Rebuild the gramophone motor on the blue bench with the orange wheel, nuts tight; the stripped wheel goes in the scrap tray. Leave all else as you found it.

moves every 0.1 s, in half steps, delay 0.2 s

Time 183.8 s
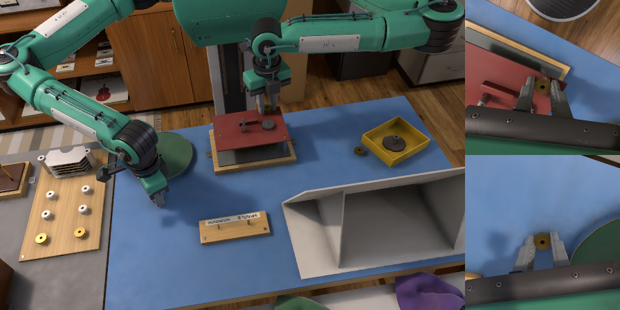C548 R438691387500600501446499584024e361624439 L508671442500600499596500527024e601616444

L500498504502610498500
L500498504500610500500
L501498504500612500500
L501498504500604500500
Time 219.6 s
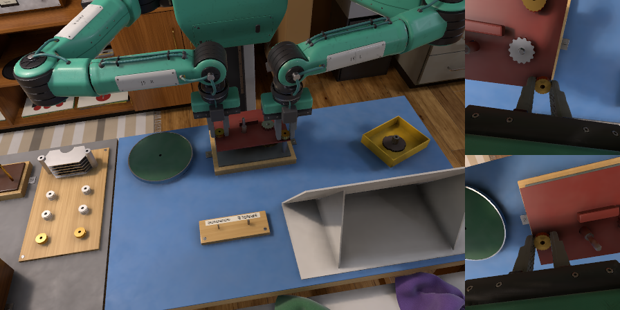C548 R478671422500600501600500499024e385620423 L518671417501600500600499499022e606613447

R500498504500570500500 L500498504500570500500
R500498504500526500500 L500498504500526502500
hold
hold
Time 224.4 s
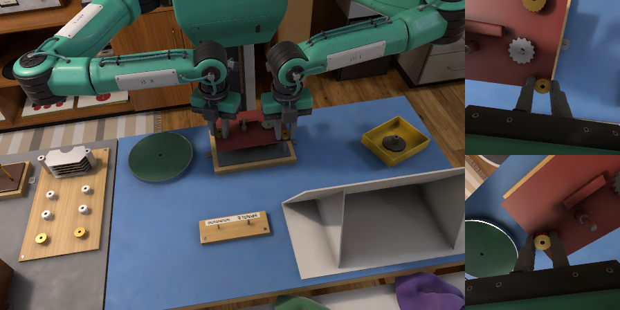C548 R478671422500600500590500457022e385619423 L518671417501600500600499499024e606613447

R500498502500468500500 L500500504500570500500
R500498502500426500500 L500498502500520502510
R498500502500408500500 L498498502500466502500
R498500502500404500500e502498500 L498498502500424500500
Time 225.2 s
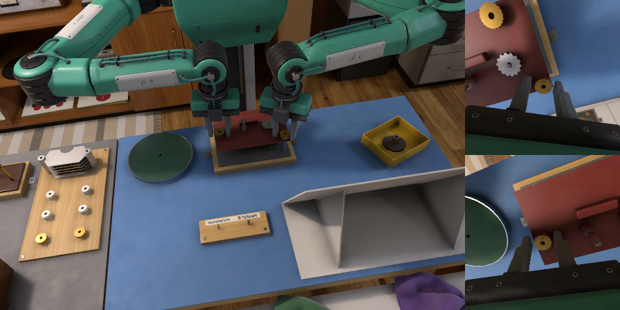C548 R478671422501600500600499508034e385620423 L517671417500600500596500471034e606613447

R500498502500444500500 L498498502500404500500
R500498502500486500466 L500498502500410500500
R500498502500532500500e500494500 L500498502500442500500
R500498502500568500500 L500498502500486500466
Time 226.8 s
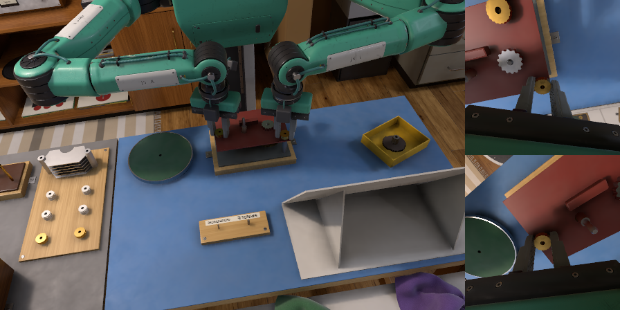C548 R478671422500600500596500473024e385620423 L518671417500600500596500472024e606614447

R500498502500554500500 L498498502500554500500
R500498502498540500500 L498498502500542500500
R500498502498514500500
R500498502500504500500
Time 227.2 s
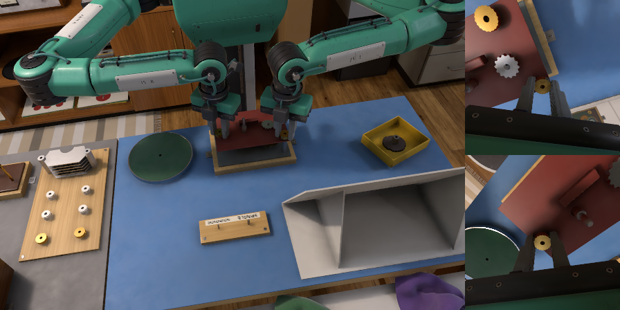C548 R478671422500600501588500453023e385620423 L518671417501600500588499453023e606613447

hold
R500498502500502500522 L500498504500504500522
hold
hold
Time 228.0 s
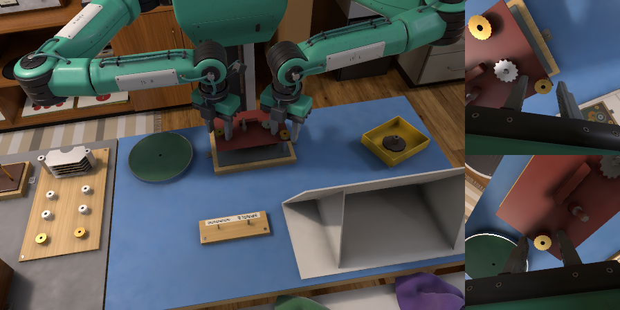C548 R478671422501600500585500447044e385620423 L517671417501600500585499447045e606613447

R500468502 L500466502
R496456503500496500516 L496446501500496500516
R484460502500484500500 L486434502500484500500e489460495
R468472500500470500500 L471434506500468500500
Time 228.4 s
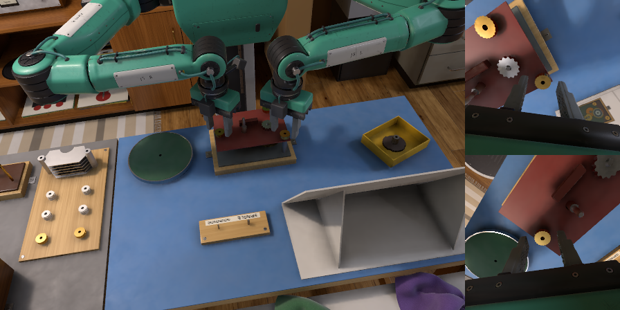C548 R478666422500600500585500447044e385618423 L518666417501600500585499447045e606612447

R440486497500446500500 L446448509500444500500
R418494496500424500500e423496539 L426468509500422500500
R402500496500408500500 L412484511500406500500
R394498495500400500500 L406494512500398500500e418480462
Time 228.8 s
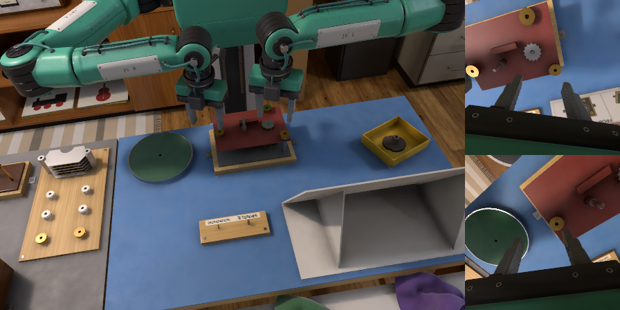C548 R466662422501600500599499484060e373616429 L507654418500600500599500485061e597602442

R390498494502396500500 L404500514498394500500e416478465
R392500497502394500500 L405506514498392500500e413484469
R394504497500394500500 L408526513500392502500e413494473
R394510495500394502500 L408546513500394502500
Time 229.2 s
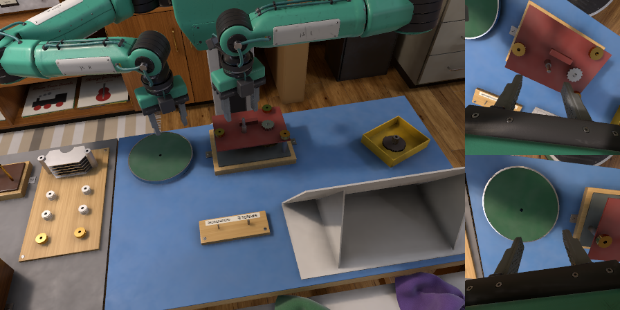C548 R445662420501600500587499549060e357616441 L489654421501600500586500551061e583599437

R396528495500396502500 L410564513498398502500
R402548496500402500500 L416576512498404502500
R418564498500418500500 L432580510500420502500
R438568498498438502500 L451578508500440502500e443536491
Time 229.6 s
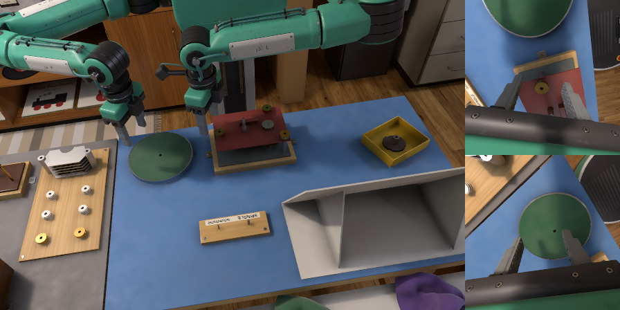C548 R422666419502600500528499596060e341618460 L469665424501600499525501597061e564600431

R466560500498462502500 L475564505500466502500e464528496
R486544502500482500500e495506511 L492546503500486500500e486530496
R498526502e500496502 L500526504e492522499
R502510502e500500500 L502510502
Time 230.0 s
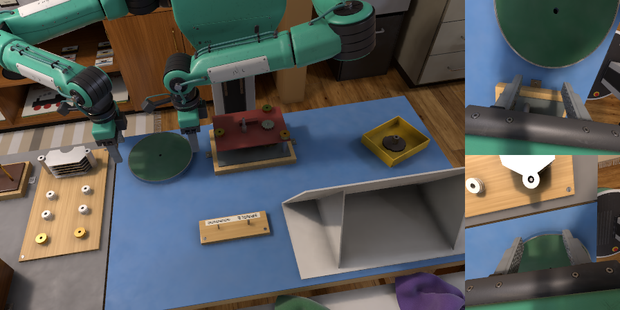C548 R410681419501600500488500599060e334622472 L459681425500600499488501599061e551607429

R502502502e502502496 L502504502
Re500498498
hold
hold
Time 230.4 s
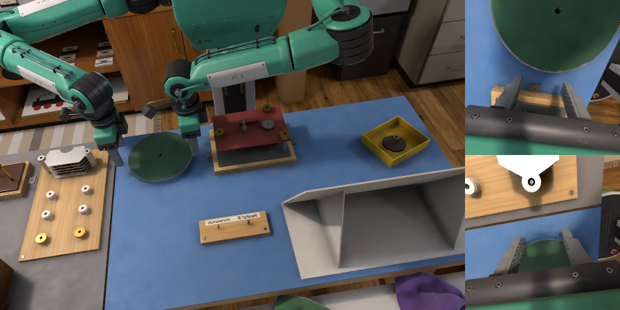C548 R410683419502600500487500599060e334621472 L459684425501600500487501599061e550609429

hold
hold
L504498502
R504498502 L506498503
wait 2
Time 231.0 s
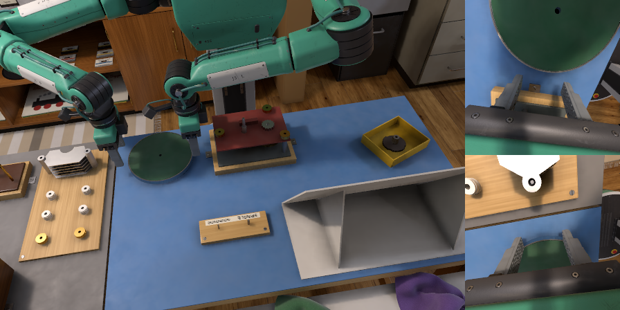C548 R410683418502600500488500599060e334621472 L459683425501600500487500599061e550609429

hold
R502504502 L500504504
R502512500 L497512506
R502524500500498502500 L498524504
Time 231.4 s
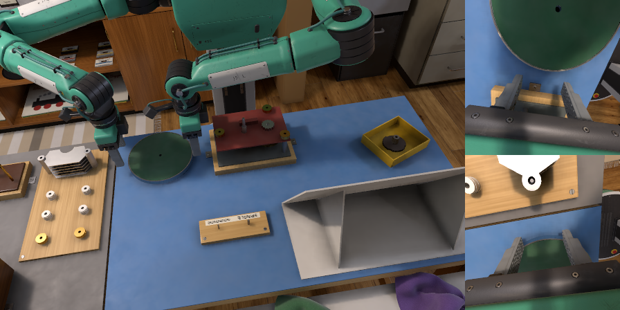C548 R411683418502600500488500599060e334621472 L459683425501600500487501599061e551609429

R502532500 L500534502
R504530500498500500500 L502532502498500502500
R502522502 L502524502
R501510504 L501512504
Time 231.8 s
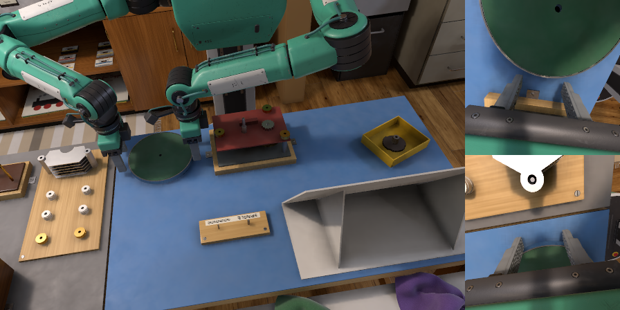C548 R411690418501600500487500599060e335623471 L459690425500600499487501599061e550614429

R502502502
R508500503 L496498501
R514498504 L490498499
R516498504 L488498499
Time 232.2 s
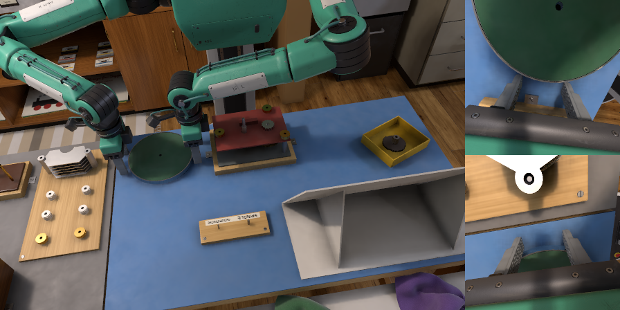C548 R411692418501600499487501599060e335624471 L459692426500600499487501599061e550615429

R514498504 L488498501
R513498506 L490498501
L488498501
R516498504
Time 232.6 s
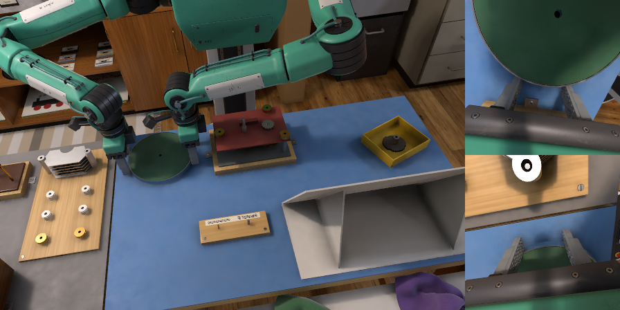C548 R413692418500600499488501599061e335624470 L457692425501600499487501599061e548615429

hold
hold
R515496506 L488494501
R515490506 L488488501
R516474504 L488474501
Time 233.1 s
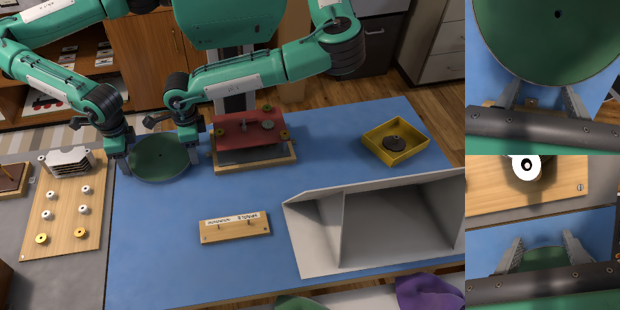C548 R412692418499600499488501599061e336624469 L457692425502600499487501599061e547615429

R515458506 L488456501
R515446506 L488444502e496468501
R517438506e503486494 L490436503
R522436505e505480489 L494432501
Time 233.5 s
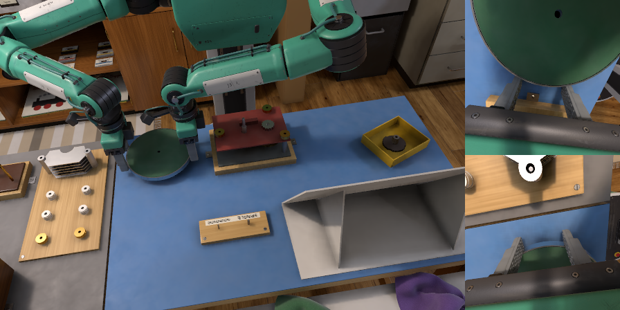C548 R412686418499600499488501599061e335623470 L457687425502600499488501599061e547613429

R530434506 L502432502
R548436506 L518436504
R564434506 L536432502
R584434508 L556434505
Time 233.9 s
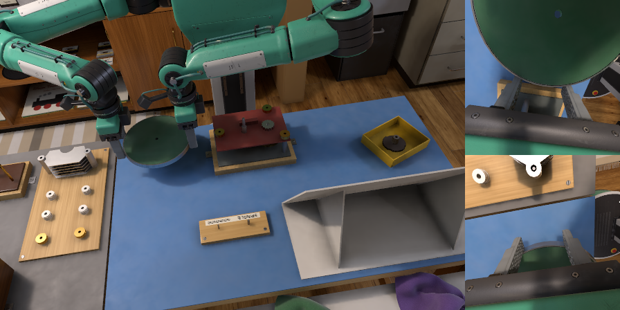C548 R414673418499600499488501599061e336620469 L459674425502600499488501599061e550605430

R596434510 L568434506
R602436509 L574434507
R602440509 L574438507
R601452511e569478428 L574450507e579480526
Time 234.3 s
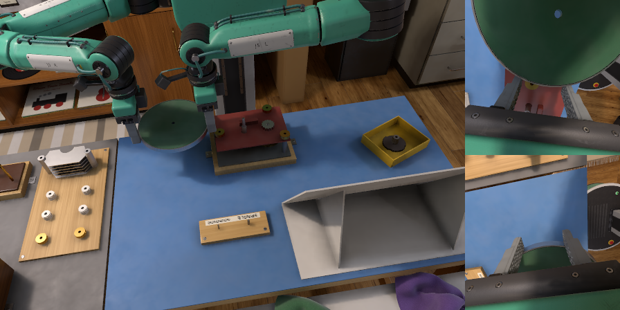C548 R429660419499600500487500599061e343617456 L474661426502600498487502599061e564598432

R601464511e571478432 L574464507e581484530
R601478511 L574478507
R600488508 L574490507
R600494508 L574494507
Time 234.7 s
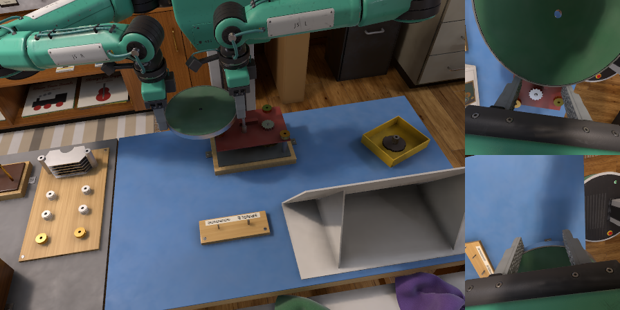C548 R448652420498600500487500599061e357612441 L492653426502600498488502599061e582593438

R594496510 L570496507
R581498510 L556498507
R564502508 L538502505e541506525
R541512507 L518512504
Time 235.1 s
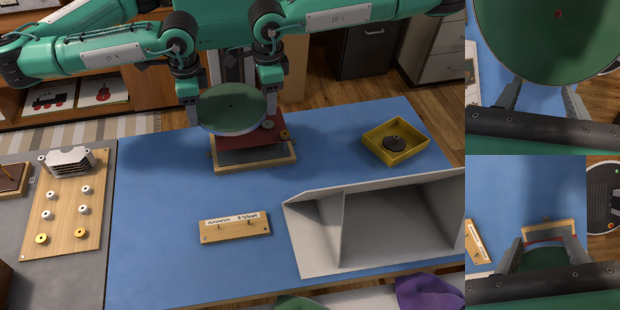C548 R465652421498600501487499599061e373611430 L510653427502600498487502599061e599594445

R526520505 L500518502
R516516504 L492516501
R514508504 L488508501
L488502502
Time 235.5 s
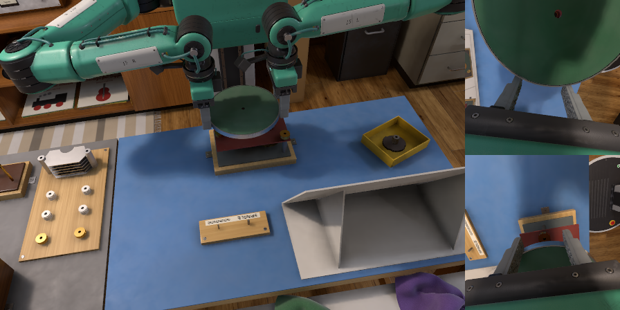C548 R471656421498600501487499599061e380613426 L516656427502600499488502599061e605596449

hold
hold
hold
R512498503 L486498500
R510502503 L486502500
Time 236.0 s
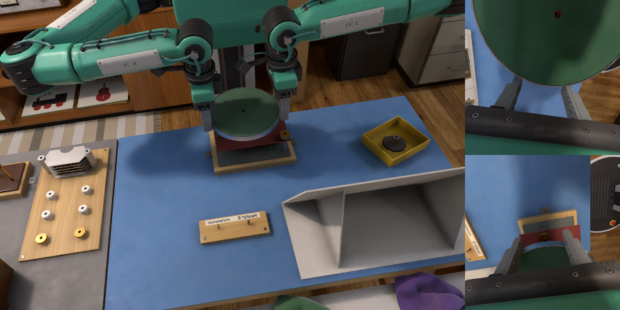C548 R471657421499600501487499599061e380614426 L516658427502600499487502599061e606597449

R509508505 L486506502
R511510505 L486508502
R512506503 L488506501
R512500503
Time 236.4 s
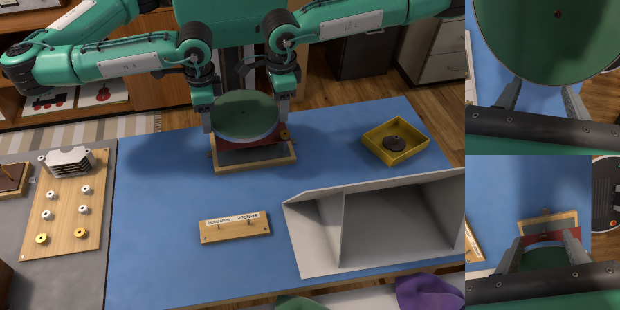C548 R471659421499600501487499599061e379615426 L515659427502600499487502599061e605598449

hold
L488496502
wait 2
R513498506 L488498502
R513502506 L488504502
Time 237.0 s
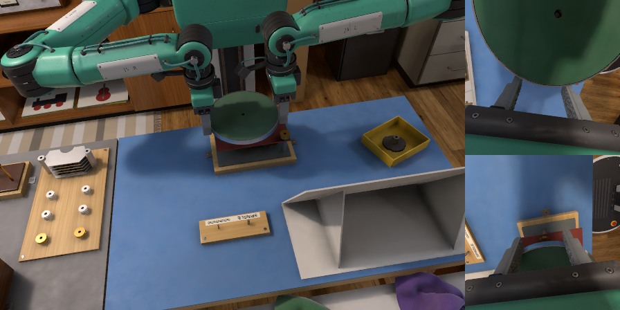C548 R471660421499600500487499599061e379615426 L515660427502600499487502599061e605599448

R511512505e502502498 L488514501
R512518503 L488520501
R512520503 L488520501
R511518505 L488518502
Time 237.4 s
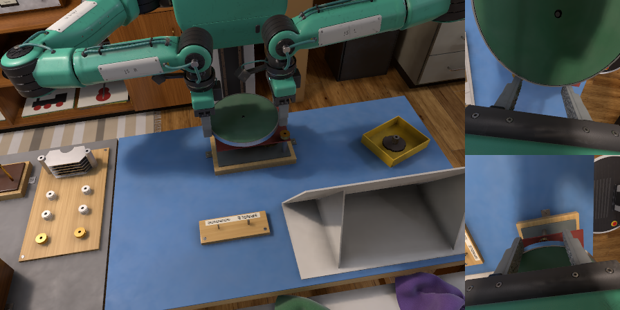C548 R471662421499600501487499599061e379616426 L515663427502600499488501599061e605600448

R511510505 L488510502
R513502506 L488502502
L488500501
L488500501
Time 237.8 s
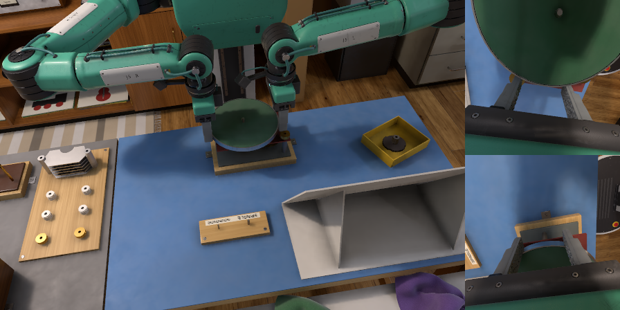C548 R471666421499600500487499599061e379618426 L515667427502600499487502599061e605603448

R512500503
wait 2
R507498505 L492500503
R501498504 L498500504
R494498501 L506500503
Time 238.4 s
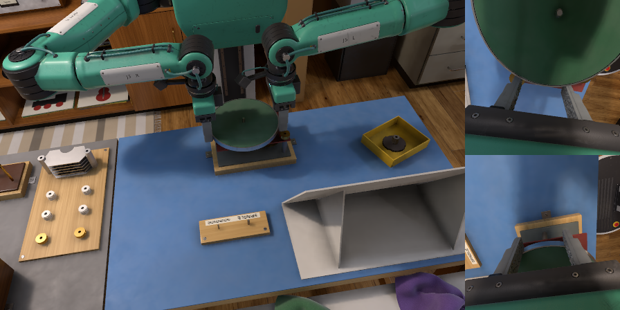C548 R471666421499600500487500599061e379618426 L515667427502600499487502599061e605603448

R486498500498500498540 L514498504
R483494504498500498540 L511492505
R483488510500500498540 L503484504e505488505
R469472520500500500520 L500466502
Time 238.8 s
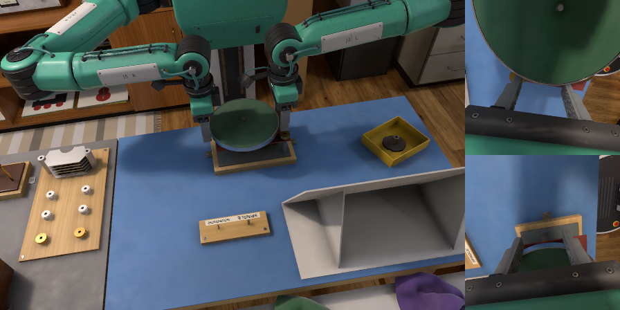C548 R469666421500600500487500599069e376618427 L517667427500600499487501599061e607603449

R454454533500500500500 L501446504500500500540
R440436543 L510428513500500500540
R434424546 L521420527500500500537
R443428539 L537430545
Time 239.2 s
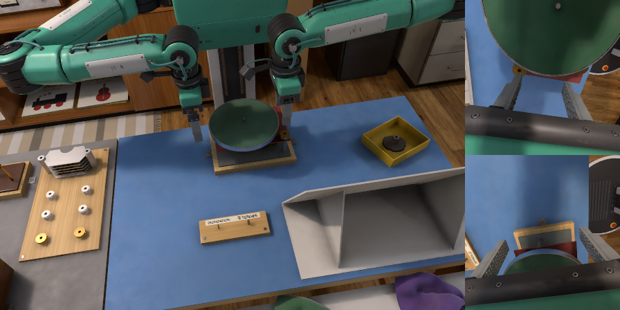C548 R463660425501600500487501599110e370615431 L517660428500600499487501599073e608599450

R460440529 L551446561e548476552
R480460516 L556470565e551486557
R493478507 L551488559e546498552
R500490502 L535498541
